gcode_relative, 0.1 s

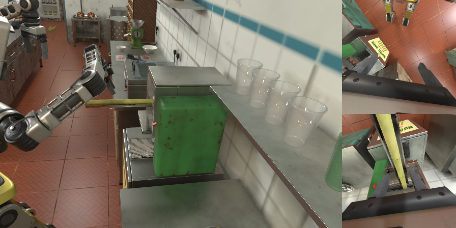R 549 -167 372, 30 -30 -90, 71 71 0, 55. L 323 70 547, 0 0 -100, 0 100 0, 110. Camera -346 -1034 936, 76 44 -49, 54 -84 9

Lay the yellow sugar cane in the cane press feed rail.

T1 G91 G1 X-1.8 Y1.8 Z5.9
